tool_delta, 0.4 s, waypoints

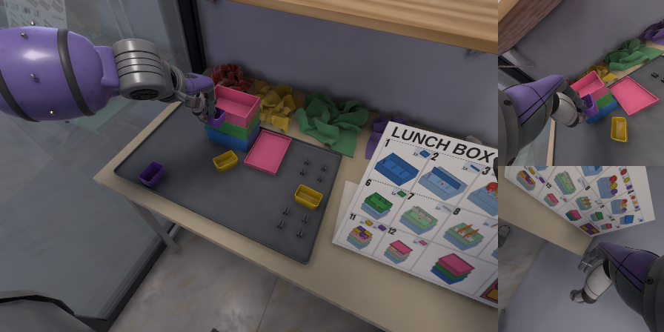R 327 285 -8, -9 55 -83, 68 64 36, 46, tips 15 16 124, 21 78 125, 4 78 125, -12 79 122. L -101 387 429, 4 100 8, -39 10 -92, 0, tips 15 -40 124, 23 -52 125, 6 -54 125, -10 -43 56. Base. Head 24 54. Camera 567, 0 81 59, 100 0 0

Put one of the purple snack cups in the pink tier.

R500500500500500500499t500500501i500500500m500500500r500500500 L479394486505500494500t502484494i498508497m499507496r500500500 B500500500 E500500
